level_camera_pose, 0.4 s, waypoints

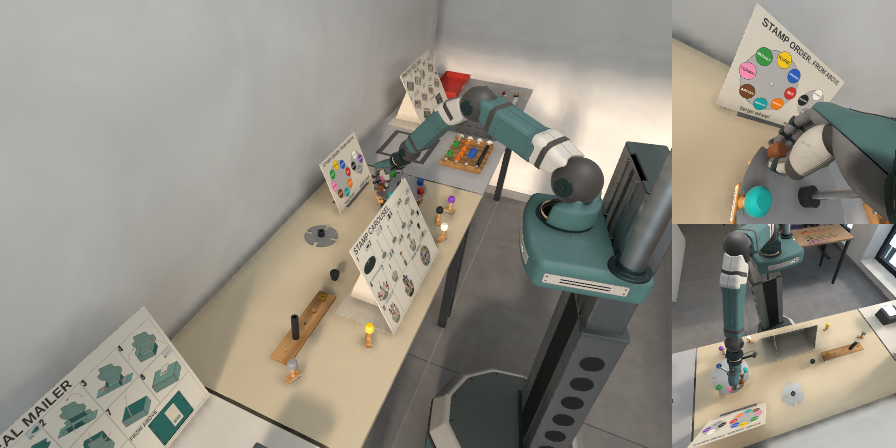R 179 1029 1582, -2 100 1, -55 -2 84, 20, tips 14 28 124, 23 64 125, 6 62 125. Base. Camera 1139, 0 61 79, 100 -1 0
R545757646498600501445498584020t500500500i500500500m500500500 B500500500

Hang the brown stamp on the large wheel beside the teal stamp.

R545757646498600501446498584028t500495500i500505500m500504500
